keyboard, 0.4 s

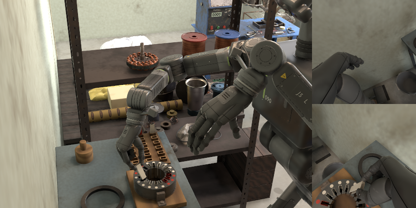R -65 842 1041, 34 93 -16, -78 18 -60, 4, tips 15 33 124, 16 60 125, 6 44 67, -10 41 59, -22 40 54. L 136 532 752, 0 100 0, 94 0 34, 96, tips 15 12 123, 21 -106 124, 4 -106 125, -13 -107 122, -28 -104 102. Camera 964, 0 50 86, 100 0 0

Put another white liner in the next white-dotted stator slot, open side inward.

R> a3 f5 w1 x4 middle 0 1 -4 ring -1 2 -4 little -1 1 -3
